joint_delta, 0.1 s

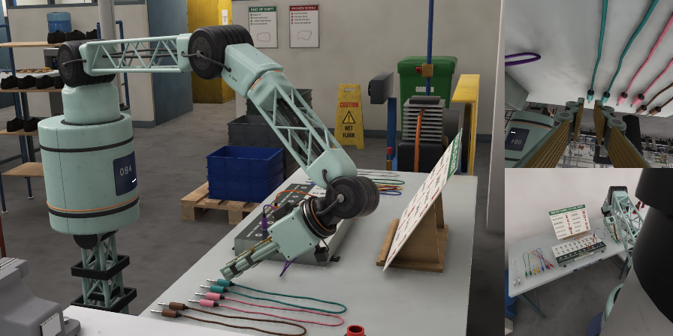R joints 27 81 50 -18 101 -17, 683 -440 49, -81 7 -59, -8 -100 0, 21. Torso joints 235. Base. Camera 1190 -1621 633, -35 90 -26, 94 35 -4

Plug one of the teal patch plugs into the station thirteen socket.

R498547440484563494500 B500500500
